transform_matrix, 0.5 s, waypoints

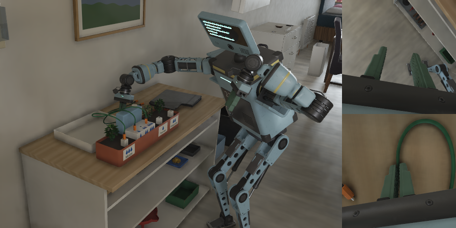R 613 -450 15, 25 21 -95, 62 -78 -1, 5. L 419 332 339, 34 -16 -93, -39 -92 1, 43. Base. Camera 1331 1457 905, -45 -80 -40, -88 47 5
right matrix: 0.740 0.624 0.250 0.613 0.588 -0.781 0.209 -0.450 0.325 -0.007 -0.946 0.015; gripper: 0.005
left matrix: 0.856 -0.391 0.338 0.419 -0.359 -0.920 -0.155 0.332 0.372 0.012 -0.928 0.339; gripper: 0.043
base: 0.000 0.000 0.000

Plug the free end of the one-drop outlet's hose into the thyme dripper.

right matrix: 0.735 0.631 0.248 0.614 0.595 -0.776 0.211 -0.450 0.325 -0.008 -0.946 0.015; gripper: 0.020
